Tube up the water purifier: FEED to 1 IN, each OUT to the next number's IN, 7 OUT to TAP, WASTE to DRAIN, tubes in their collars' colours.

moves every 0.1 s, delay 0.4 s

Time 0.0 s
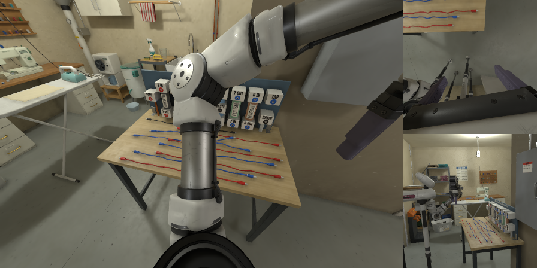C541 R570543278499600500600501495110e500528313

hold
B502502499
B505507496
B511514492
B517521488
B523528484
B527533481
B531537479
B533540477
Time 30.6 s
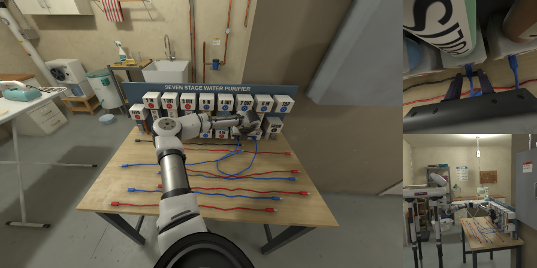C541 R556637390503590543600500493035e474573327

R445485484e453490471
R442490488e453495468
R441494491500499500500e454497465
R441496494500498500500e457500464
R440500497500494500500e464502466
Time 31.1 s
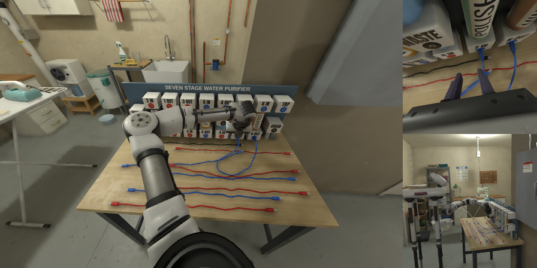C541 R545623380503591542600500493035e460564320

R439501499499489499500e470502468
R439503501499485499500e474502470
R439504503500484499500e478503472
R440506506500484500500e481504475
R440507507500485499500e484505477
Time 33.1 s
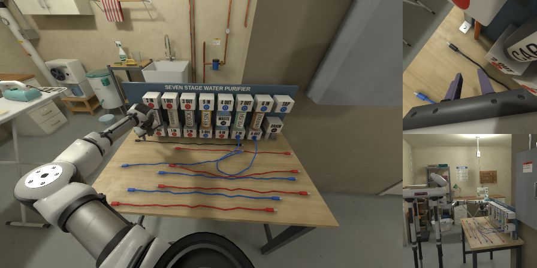C541 R422633391474591532569494572035e422573282

Re501504503
hold
R500499500500500501500
R500501500
hold
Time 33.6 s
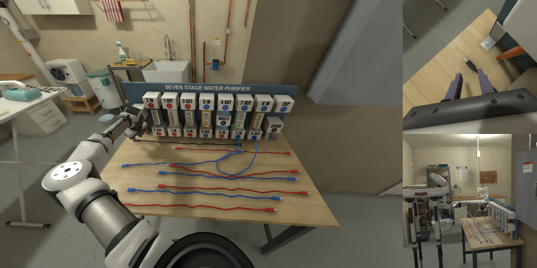C541 R405640396469591529556493582035e425578289

hold
hold
hold
R500499501
hold
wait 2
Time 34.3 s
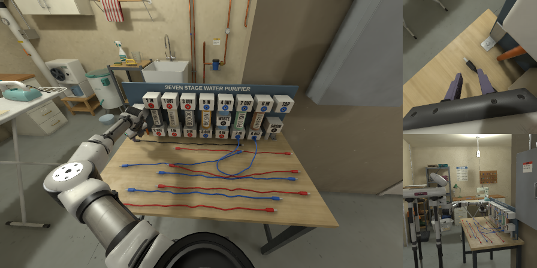C541 R405640396469590529556493582035e425580289

R498506504498503501500
R496513508496505502500
R495519510496506503500
R494521508497504503500
R494518505
R496513503500501500500
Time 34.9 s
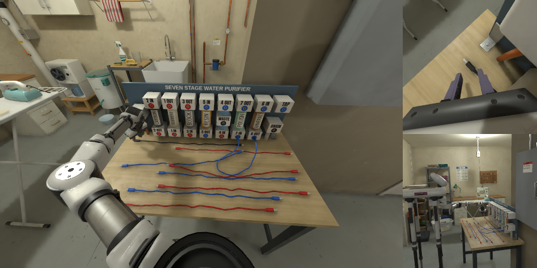C541 R404642397468591528559495581035e425580290

R498507501
hold
hold
R500503500500500500465
hold
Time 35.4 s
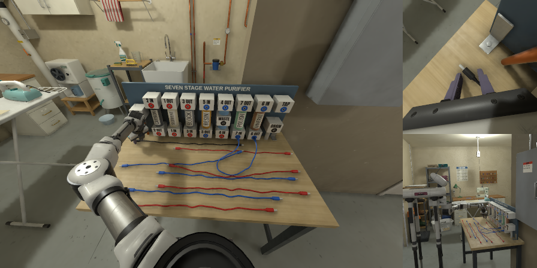C541 R402650400468591527563500578035e429585295

hold
hold
R500503501
hold
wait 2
R501498497e497495496
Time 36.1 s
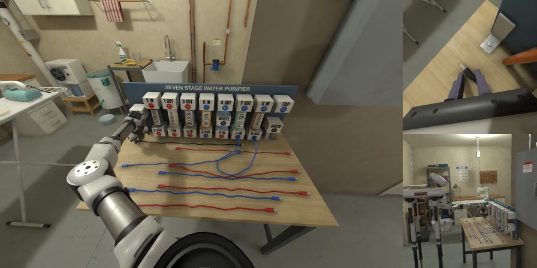C541 R402650400467591527563500578019e429586295

R501488490500501500500e492489489
R493476480500503500500e485482478
R483467471500505500500
R473467466500506500500
R466470466500507499500
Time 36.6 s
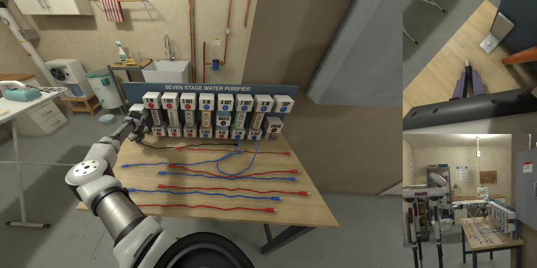C541 R402649399467591527563500578013e428585294

R462474467500507499500
R459476468500507500500e488491470
R458477469500507501500e490491474
R457477469500507500500e493492475
R459478468500507500500
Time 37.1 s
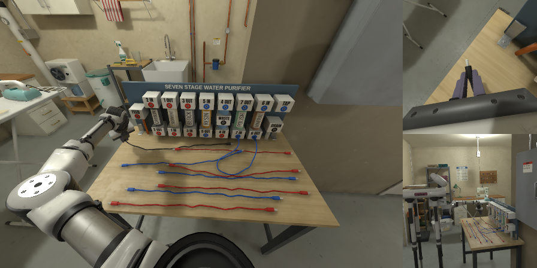C541 R390633384470591530570499571013e419576279

R461477467500507500500
R482480472500507500500
R516487483499507500500
R545494495499507500500e498490477
R556497503500507500500e499490484
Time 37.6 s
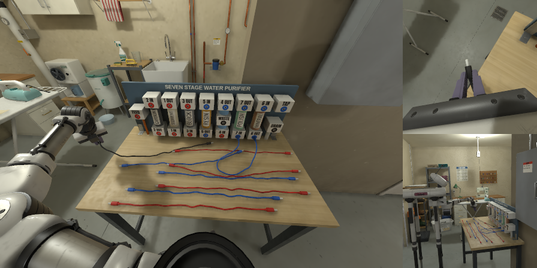C541 R369622368474591534579500562013e415573264

R558498505500507500500e500491489
R559498507500507499500e500495496
R558498506500507499500e501493499
R558498506500507500500
R558498506500507500500
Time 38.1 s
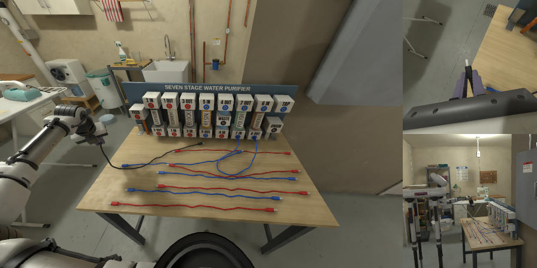C541 R383617363478590537586500552013e413569253

R558498507500507499500e502494508
R557499506499507499500e503492512
R558498506499507500500e503493513
R558498507500507500500e504495517
R558498507500507500500e505494519
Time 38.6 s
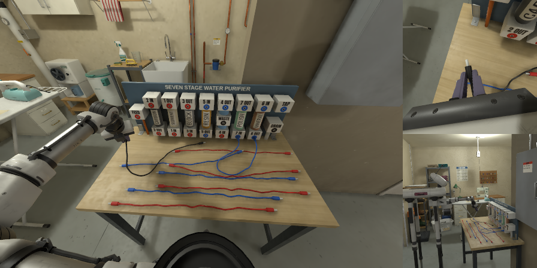C541 R413616365482590539591500541013e413566252

R558498507500507499500e506494521
R558498507500508499500e507494523
R558498507500508500500e509495527
R557498507500507500500e510495528
R557499507500507500500e512495530
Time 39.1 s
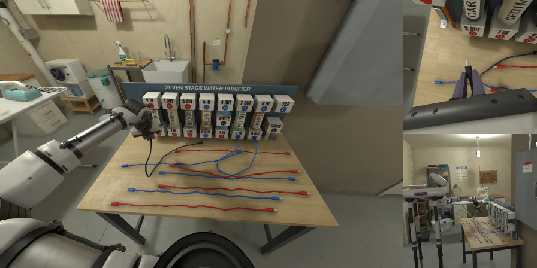C541 R442615368487591540596500529013e415563260

R558499507500507499500e514496532
R558499508500507500500e517495534
R557498509500507500500e519496535
R557498509500507500500e522496536
R557498509500507499500e525496536
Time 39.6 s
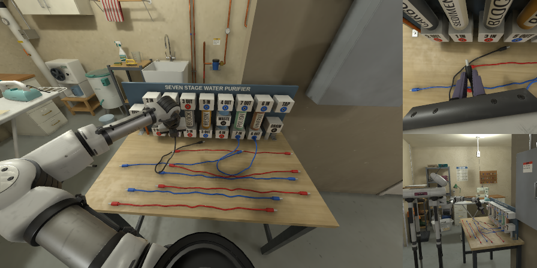C541 R472614372493591541599500517013e420560274

R558499510500507500500e527497536
R557499512500507500500e530499536
R557500514500507500500e533500536
R555500516500507499500e535501534
R547501517501505499500
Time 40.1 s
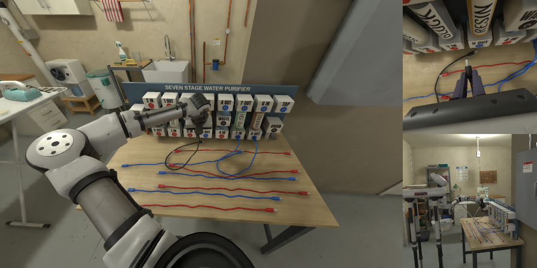C541 R501614376498591542600500505013e431558292

R532502517501503500500
R517502514
R507501507
hold
hold
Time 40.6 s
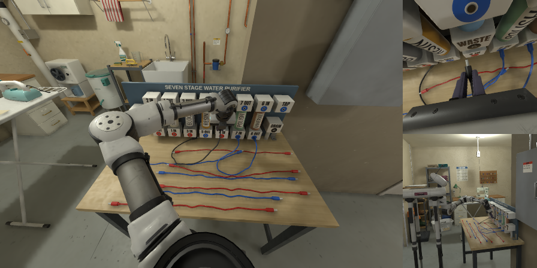C541 R528614384503591542600500494013e448558310

hold
R502500503
R504500506499500500500
R504502508
R502503509
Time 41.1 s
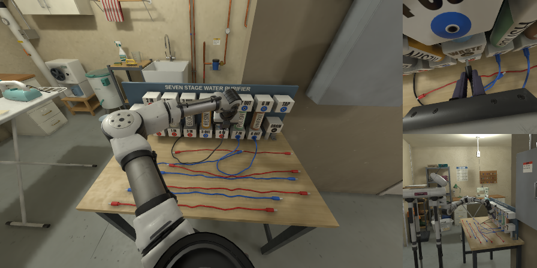C541 R531614386503591542600500493013e453559313

R501502509
R500500510
R500501512501500500500
R500501513502500500500e503500502
R500502512503500500500e502499501
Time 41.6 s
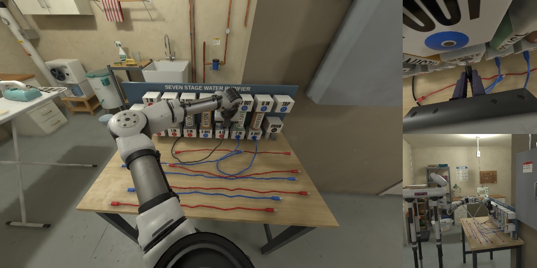C541 R532615389503591541600500493013e455560315

R499502513504500499500
R499502514
R499502515504500499500
R498502515504499500500
R498503515505499500500
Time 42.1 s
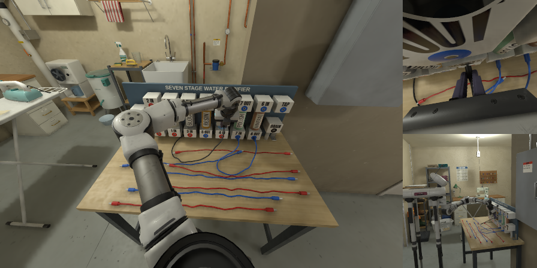C541 R532615393503591541600500493013e457560317

R499502510503499500500
R500501504501500500500
R500501501500500500500
R500501500
hold
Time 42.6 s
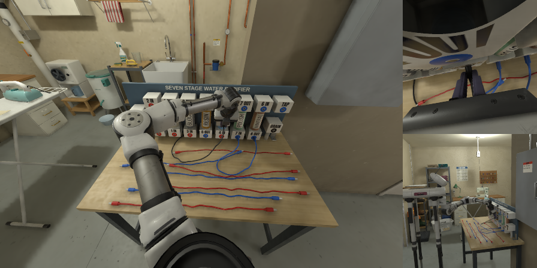C541 R532615394503591542600500493013e457561317

R500500500
hold
hold
R500500500500500500510
R500500500500500500506
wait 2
R499495496
R497486491e495489493
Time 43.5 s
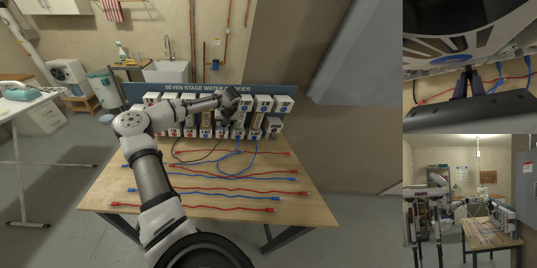C541 R532615393503591542600500493013e456561316

R487477485
R472473481500501500500
R457480481499502500500e465492470
R447491487499502500500e462499467
R444504493500502500500e463507468
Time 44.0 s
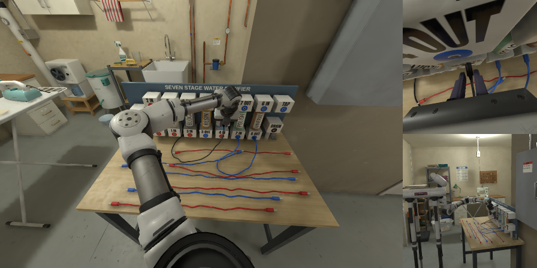C541 R532613391503591542600500493019e455559315

R444513497500502500500e466514470
R445519499500502500500e470518472
R445523501500502500500e473518472
R446525502500502500500
R447525502500502500500
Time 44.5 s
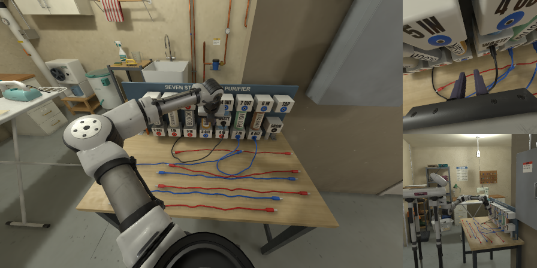C541 R510605384504591542600500490019e439556301

R449528502500502500500e482521477
R450530503500502500500e485520479
R453534504500502501500e488522483
R458539504e491526488
R468539504500501500500e494524492
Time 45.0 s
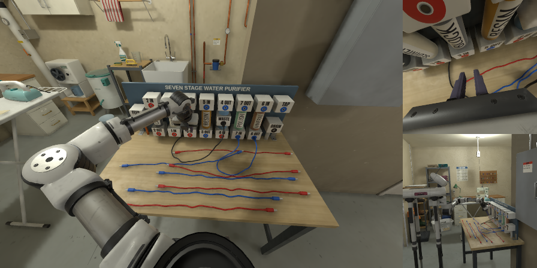C541 R483617384506591542599499486019e425567287

R481533503e497519496
R492522502e499509498
Re500503500
R500501500
hold
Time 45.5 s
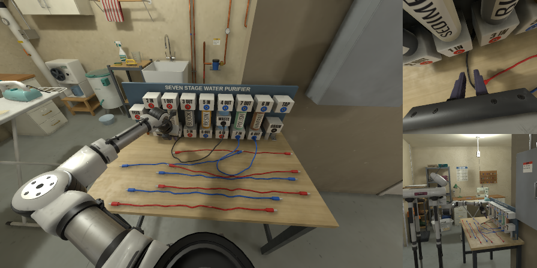C541 R461635386507591541599500483019e420579279

hold
hold
R501507500
R502515501500500501500
R503521501
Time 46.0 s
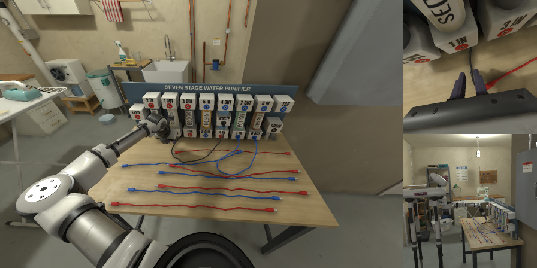C541 R459640387508591542599499483019e419581279

R502521500
R501516500
R501511500
R500505500
hold
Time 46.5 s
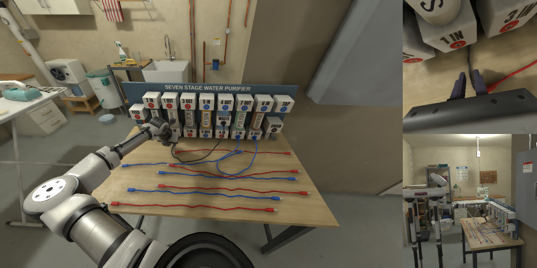C541 R459646387507591541599500483019e420583280

hold
hold
R500501500500500500488
hold
hold
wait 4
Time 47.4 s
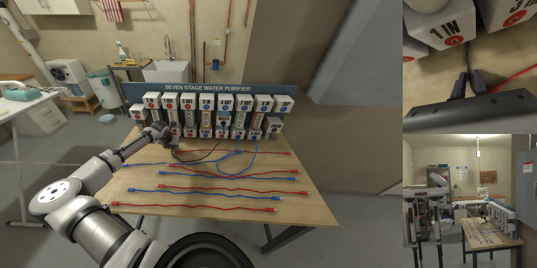C541 R460649387507591542599500483019e420586280

hold
R499500500
R497495496500501500500
R495489490
R492485480500502500500e491488481
R490485472500503500500
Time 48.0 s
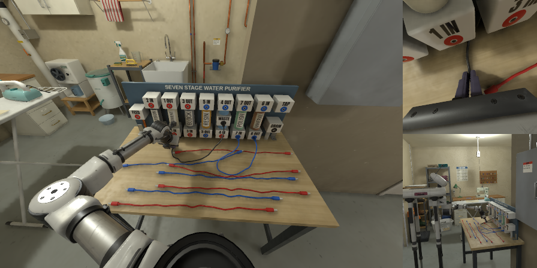C541 R460649387507591542599500483006e420586280

R488489467500504500500
R487495465500505500500
R486502465500504500500e491501464
R487507467499504500500e492501466
R491510475499503500500e496502475
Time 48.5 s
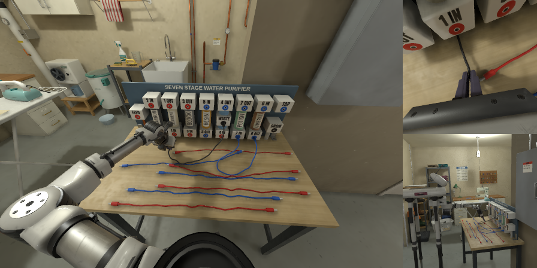C541 R456644378508591541598500480006e417583272

R494511484
R497508493500501500500
hold
hold
hold
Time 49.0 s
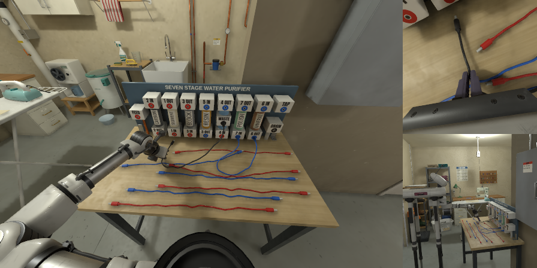C541 R450646362511591541596500473006e412583255

R500500500500500500517
hold
hold
hold
hold
hold
